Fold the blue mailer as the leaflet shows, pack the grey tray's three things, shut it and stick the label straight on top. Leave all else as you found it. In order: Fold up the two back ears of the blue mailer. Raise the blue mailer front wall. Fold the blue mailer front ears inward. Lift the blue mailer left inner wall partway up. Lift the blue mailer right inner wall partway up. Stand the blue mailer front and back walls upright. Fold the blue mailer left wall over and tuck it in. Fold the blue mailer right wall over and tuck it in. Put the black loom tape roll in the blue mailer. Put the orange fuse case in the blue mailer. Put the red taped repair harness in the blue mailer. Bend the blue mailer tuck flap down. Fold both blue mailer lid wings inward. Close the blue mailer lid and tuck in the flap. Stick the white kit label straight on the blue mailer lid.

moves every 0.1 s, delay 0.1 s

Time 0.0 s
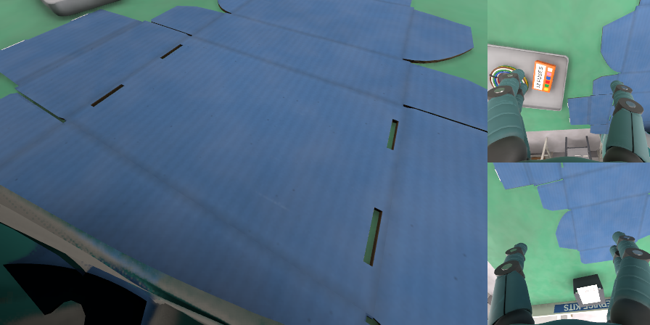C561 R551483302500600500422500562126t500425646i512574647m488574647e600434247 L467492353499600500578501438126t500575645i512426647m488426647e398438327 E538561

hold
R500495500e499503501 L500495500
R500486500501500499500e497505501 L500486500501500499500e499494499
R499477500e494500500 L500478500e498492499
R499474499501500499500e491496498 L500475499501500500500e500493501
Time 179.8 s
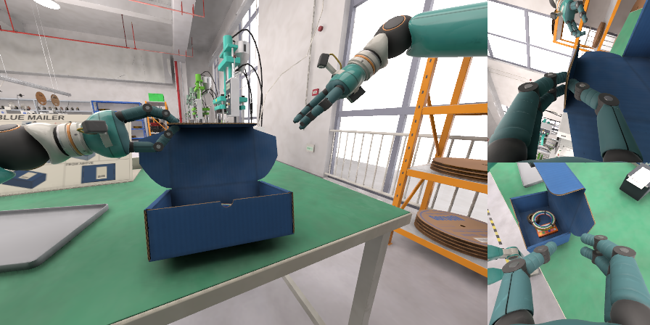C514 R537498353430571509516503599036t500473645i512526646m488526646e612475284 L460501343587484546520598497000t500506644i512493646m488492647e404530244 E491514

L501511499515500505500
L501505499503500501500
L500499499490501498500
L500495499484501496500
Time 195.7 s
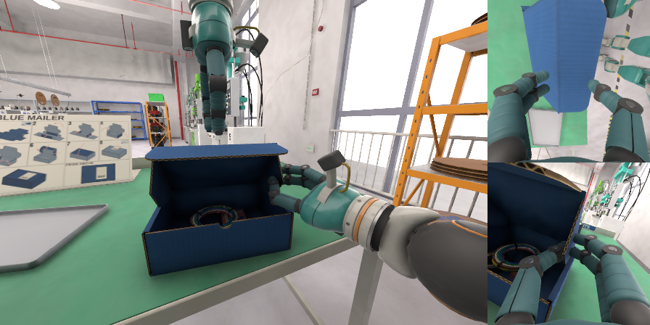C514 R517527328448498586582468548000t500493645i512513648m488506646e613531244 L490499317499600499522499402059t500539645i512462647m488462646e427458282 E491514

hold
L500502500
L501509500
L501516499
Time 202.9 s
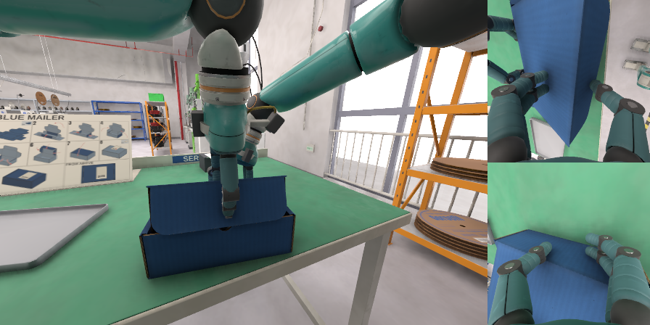C514 R488544350460591491585541533052t500465646i512533647m488534647e557466303 L491528314494595529521530407063t500541645i512462646m488462646e422471281 E491514

Rm500500499
hold
Li500503500
L500500501497500500500
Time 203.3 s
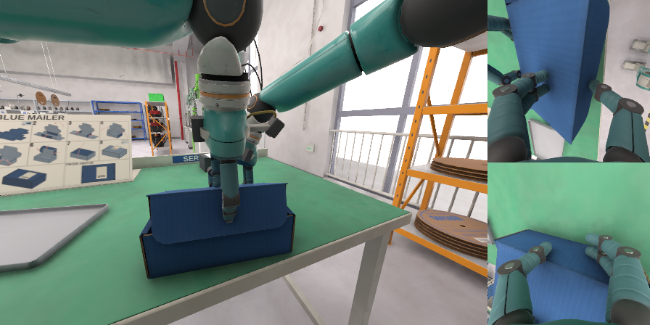C514 R488544350460591491585541533052t500465646i512533647m488534646e557466303 L491528314494595530521530407061t500540645i512462646m488462646e422471282 E491514

L500496500495500499500t500496500i500502500
L500494500494500499500t500497500i500501500m500502501
L499492502494500499500t500498500m500501501
L499492504493500499500t500499499e501493500
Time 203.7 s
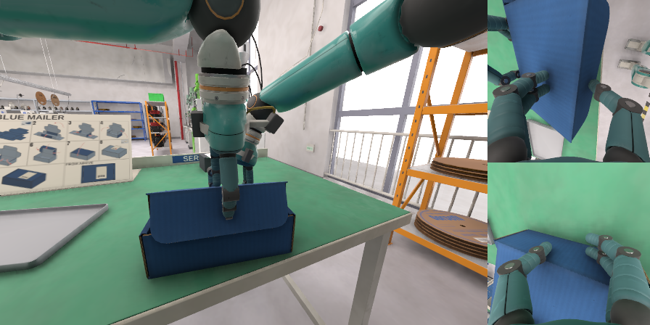C514 R488544350460591490585541533052t500465646i512533647m488534646e557466302 L491526314495597523522524405060t500539646i512462646m488462647e422470281 E491514

L498492505493500499500t500499500i500499500m500501500
Rm500499501 L499494505495500499500m500500499
Li500501500
Lt500495500i500502500m500502500
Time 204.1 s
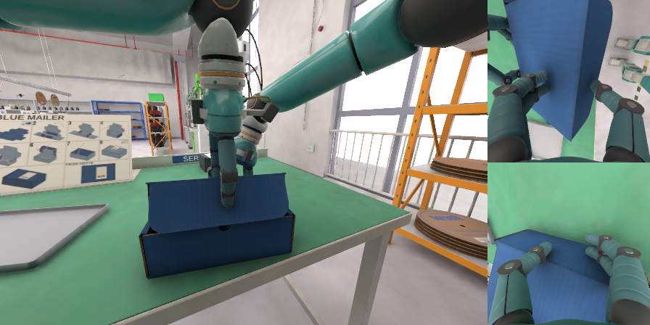C514 R488544350460591491585541533052t500465646i512533647m488534646e557466302 L491524315496599515522515404062t500541646i512462646m488463647e423468282 E491514

Lt500497500i500499500m500499500
Li500499500
L499500503499500500500
L497499506496500499500t500496499
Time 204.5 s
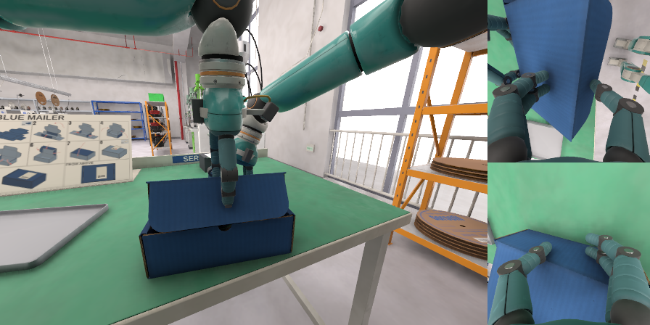C514 R488544350460591491585541533052t500465646i512533647m488534647e557466302 L491523315497599514522514403062t500542646i512462646m488462646e423469282 E491514

L497500509495500498500
L497503509496500499500
Rm500500499 L498504507498500500500t500494500
hold
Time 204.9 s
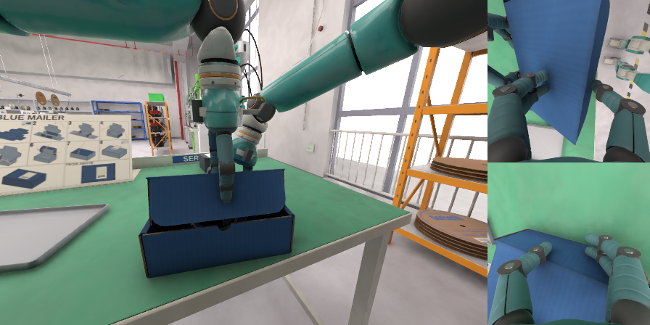C514 R488544350460591491585541533052t500465646i512533647m488534647e557466302 L490524318498600507522508403063t500542645i512462646m488462646e424469282 E491514

L499502502500500500500t500493500
Lt500493500m500500501
Rm500499500 Lt500492500
L499502502
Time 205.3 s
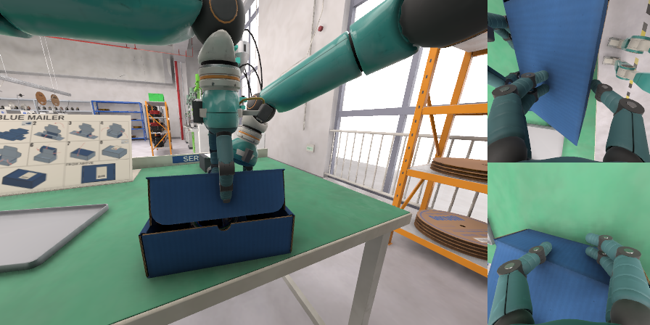C514 R488544350460591491585541533052t500465646i512533647m488534646e557466302 L490524318499600507522507403062t500541646i512462646m488461647e424470282 E491514

Rt500500499 L499504504
L499506503502500501500t500492499m500501500
L500508500506500501500
L501509496508500501500
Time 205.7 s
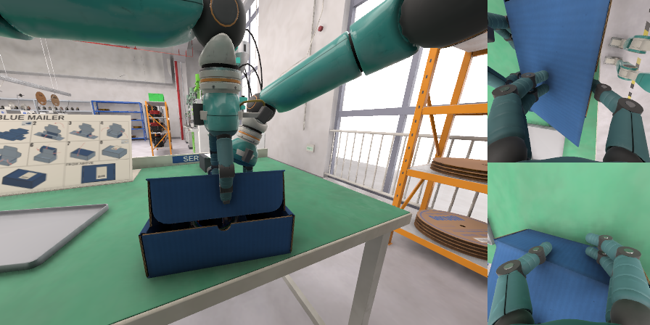C514 R488544350460591491585541533051t500465645i512533647m488534646e557466302 L490525318497599511521512403061t500539646i512462646m488461647e424470282 E491514

L501509494509500502500
L501508494509500502500m500502500
Rt500499501 L502507493508500502500
L502505494506500501500i500502501m500503500
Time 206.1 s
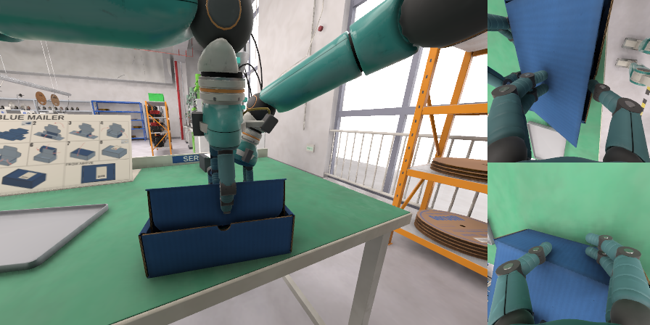C514 R488544350460591491585541533051t500465645i512533647m488534646e557466302 L490528316494597524521525405059t500537645i512461647m488460647e422471281 E491514

L501503496t500497500
Lm500504500
Lt500498500i500504500
Lt500498500
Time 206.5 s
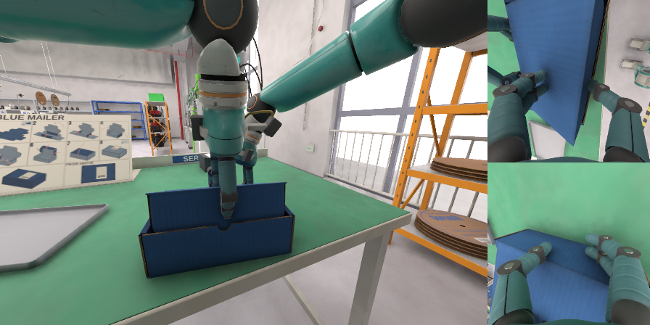C514 R488544350460591490585541533052t500465646i512533647m488534646e557466302 L490528315494596527521527406060t500537645i512460647m488461647e422471281 E491514

L500502497499500500500t500506500i500496499m500497499
L502505492496500499500t500508500i500495499m500495500
L503508489492500498500t500508500i500495499m500495500
Rm500499501 L503512488490500498500m500498500
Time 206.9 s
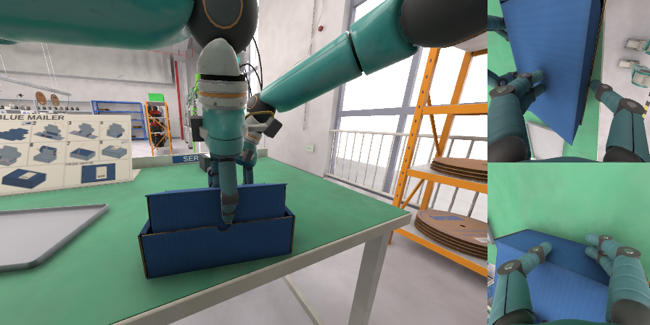C514 R488544350460591490585541533052t500464646i512533647m488534646e557466302 L491529313495597523521524405071t500543646i512455647m488455647e422471281 E491514

L502515490491500498500
L501516493
Rm500500499 L501513496m500504500
Li500502500
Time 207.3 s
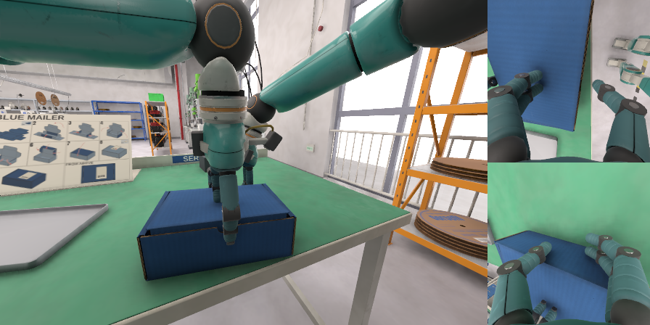C514 R488544350460591490585541533052t500464646i512533647m488533647e557466302 L491535310497599514521515403077t500546645i512453646m488452646e422475281 E491514

Li500503500m500505500
Rm500501500 Lm500505500
Lm500506500
R502494504 L500498499i500503501
R505483510500501500500 L500489499m500506501e500490501
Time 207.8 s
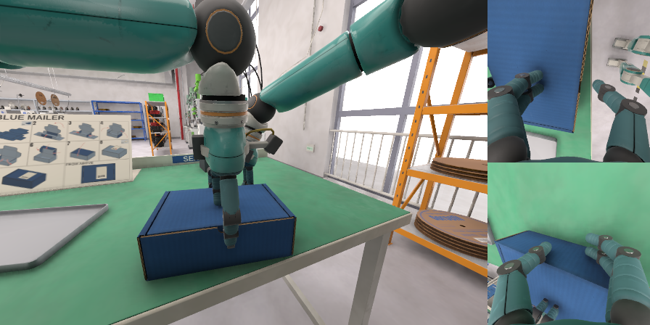C514 R488543350460591490585541533052t500464646i512533647m488534646e557466302 L492535309497599514521514403074t500546646i512455646m488455646e422476281 E491514

R509471511500502500500e502483499 L500481500m500503500
R511463507 L500479500i500499500m500499500
R512459503 L500480499m500497500
R513460501 L500481499
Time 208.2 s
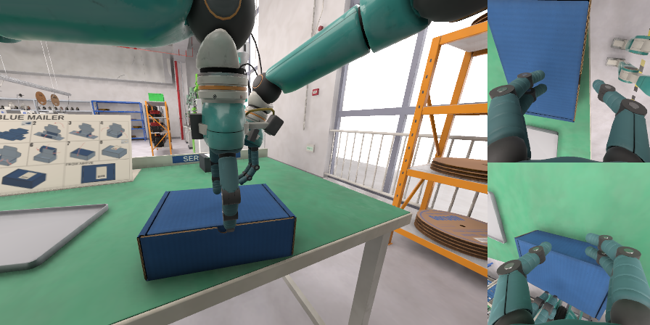C514 R493528354460591491586541531052t500464646i512533647m488534646e560457302 L492526309497599514521514403073t500546646i512455647m488457646e422470281 E491514

R510469501 L500485500
R504485501 L500493500
L500499500
hold
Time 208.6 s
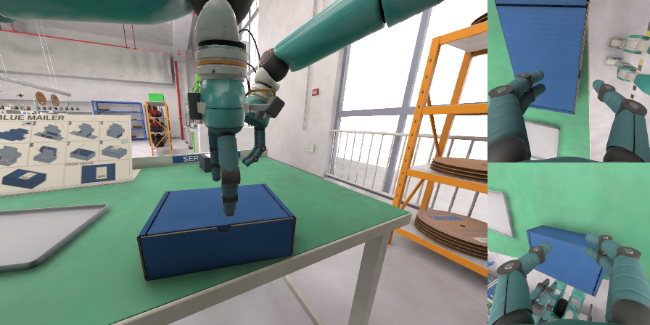C514 R495519354460591491586541531052t500464646i512533647m488534646e563453301 L492522309497599514521514403074t500546646i512455647m488455647e422468281 E491514

hold
B504499505
B516497518
B531494534
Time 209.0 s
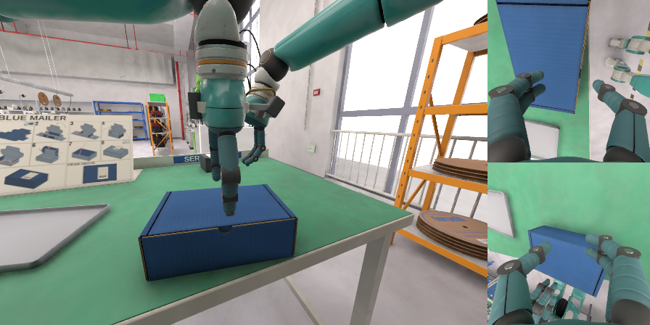C514 R495519354460591492586541531052t500464646i512533647m488534646e563453302 L492522309497599514521515403074t500546646i512455647m488455647e422468283 E491514

B544493547
B549493552
B546493550
B536494540
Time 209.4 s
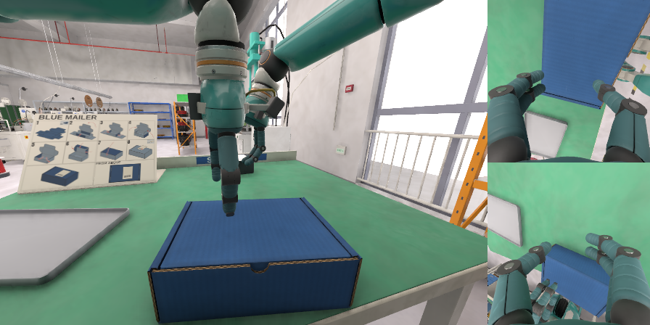C514 R495520354460591491586541531052t500464646i512533647m488534646e563453300 L492523309497599513521514403074t500546646i512455647m488455647e422468280 E491514

B521496523
hold
R501498496501500500500
hold
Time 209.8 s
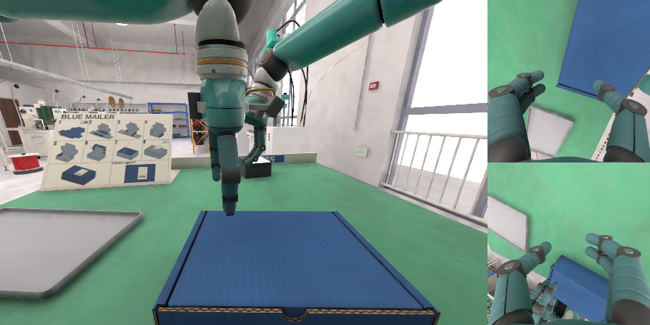C514 R495519354460591491586540531052t500464646i512533647m488534646e563453301 L492522309497599514521514403074t500546646i512455647m488455647e422468281 E491514

R500500500
hold
hold
hold
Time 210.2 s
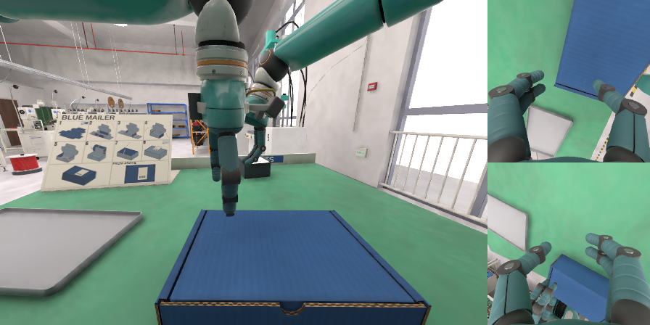C514 R495520354460591491586540531052t500464646i512533647m488534646e563453301 L492523309497599514521514403074t500546646i512455647m488455647e422468281 E491514

hold
hold
hold
R504502506506496497500t500508500i500492500m500493500 L493499504499506501500t500508500i500492500m500492500
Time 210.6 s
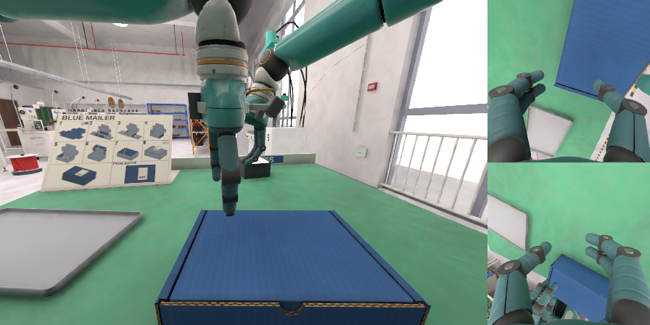C514 R495519354460591491586540531052t500464646i512533647m488534646e563453301 L492522309497599514521514403074t500546646i512455647m488455647e422468281 E491514

R507504512513492495500t500512500i500488500m500488500 L486497507499512501500t500516500i500484500m500484500
R507504514515490494500t500512500i500488500m500488500 L484497508499514501500t500522500i500480500m500478500
R508505513515490493500t500503499i500497499m500498500 L485498507498514501500t500522499i500479499m500482500
R507505513515490493500t500508498i500493498m500495499 L485497507498514501500t500513499m500488500
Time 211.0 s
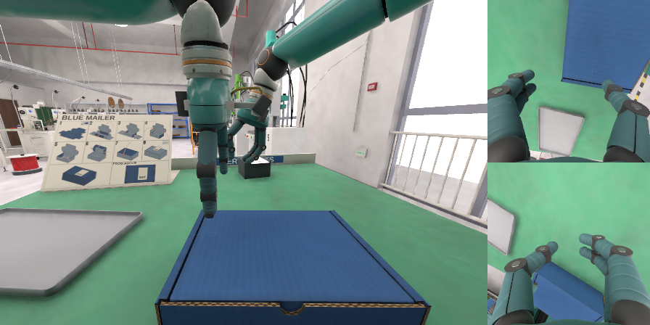C514 R498521360469595506583524550029t500476646i512522647m488523646e563451300 L485521312498599512501512401119t500569646i512434647m488434647e417468280 E491514

R508504513515490494500t500502500i500498500m500499500 L485497507499514502500t500506500m500492500
R507504512515490494500t500507498i500494499m500494499 L485497508499514502500m500496500
R507504511515490494500t500500501i500500501m500498501 L486498507498514501500
R506504511515491494500t500503500i500498500m500498500e501490497 L486498507498514501500
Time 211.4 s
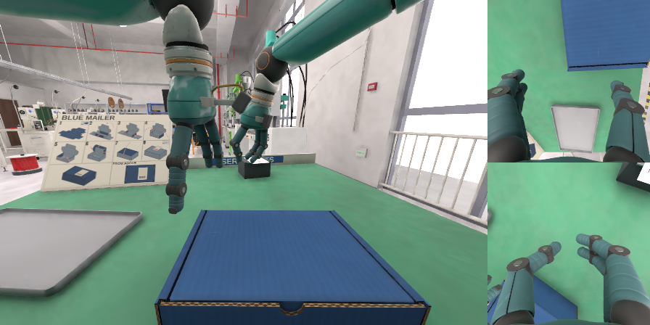C514 R502523366476594524575503566020t500481644i512518646m488519646e565448299 L479520315499600510480509403126t500575646i512426646m488426647e413467278 E491514

R507504511515491494500t500498501i500502500m500501500e500490498 L486498507498514502500
R507504511515490494500i500502500e501492498 L486497507499514502500
R507506511515490493500m500501500 L486498507499513501500
R506504511515490494500 L487497507498513501500
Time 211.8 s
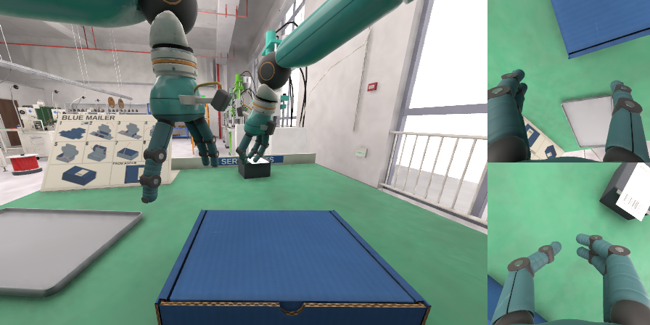C514 R505525371480589542564480574023t500480645i512520646m488520646e565444298 L473519318499600508459507409126t500575646i512426646m488426647e410466277 E491514

R506505510515490494500 L487498506498514502500
R508505511515491494500e502498499 L486498507499514502500
R507505511515491494500e507505501 L486498507499514501500
R507505511515490493500e511510502 L487498507498514501500
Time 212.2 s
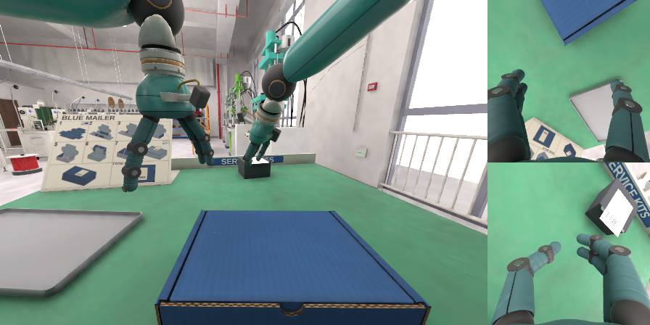C514 R508527376480579558550457575023t500479645i512520646m488520646e566444298 L467518321499600505440503420126t500575646i512426646m488426647e407466276 E491514

R507505510515490493500e510511503 L487498507498514502500
R507503511515490494500 L486496507499514502500
R507506511515490494500 L486498506498514501500
R506504512515490494500 L487497507498514501500
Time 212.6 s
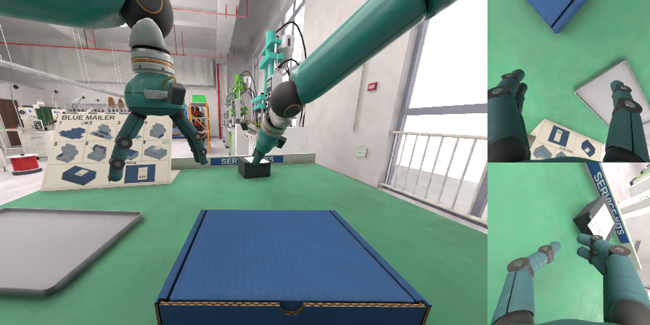C514 R511529381478566571534436570024t500479645i512520646m488520646e571449299 L461516324498600503424500435126t500575646i512426646m488426647e406465275 E491514

R507505512515490494500 L487498507498514502500
R508505512515490494500 L486498507499514502500
R508506512515490493500 L486498507499513501500
R508505513516490493500 L485497507498513501500
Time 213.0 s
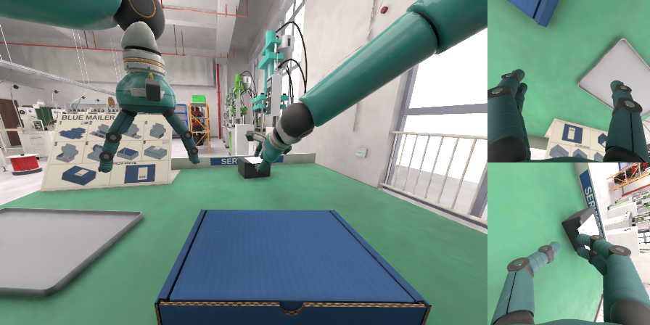C514 R514531387472552581517420557024t500479645i512520646m488520646e578459300 L455515327496600501412497452126t500575646i512426646m488426647e405465274 E491514

R508506513516490494500 L485497507498514502500
R509506514515490494500e512528498 L486498507499514502500
R508505514515490494500e510528497 L486498507499514501500
R507505514516490494500e510532496 L485497507498514501500
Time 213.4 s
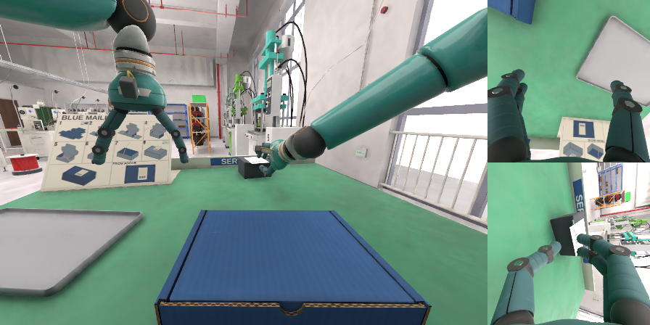C514 R518533393464535586501408538024t500479645i512520646m488520646e583472299 L448514330495600500404495472126t500575646i512426646m488426647e404464274 E491514

R508508513514490494500 L485499507498513502500
R506504508509494497500 L492499505499508501500
hold
L500499499
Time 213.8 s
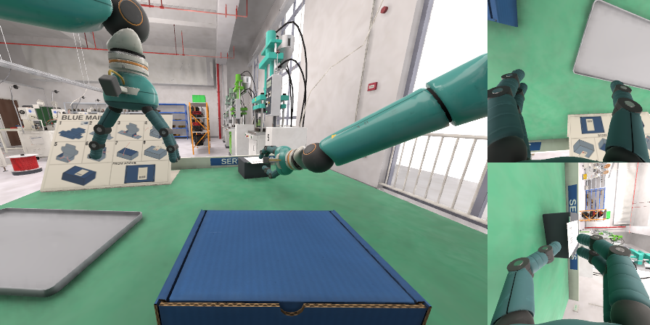C514 R520535397458525587494403525024t500479645i512520646m488520646e586481298 L444514332493600498401493485126t500575646i512426646m488426647e404464274 E491514

R499500500
hold
R499501502
R498504510
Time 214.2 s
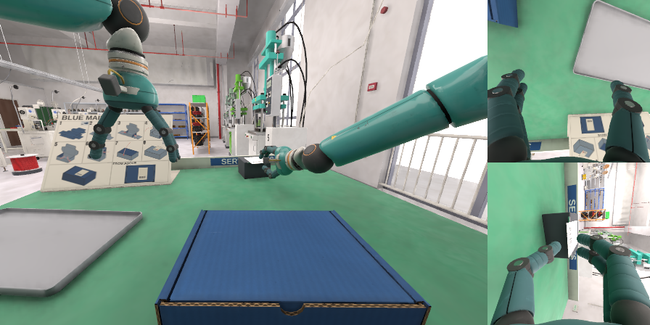C514 R520535397458525587494403525024t500479645i512520646m488520646e586481298 L444514332493600499401493485126t500575646i512426646m488426647e404464274 E491514

R497508518500499499500
R497509520
R497507519
R497504517
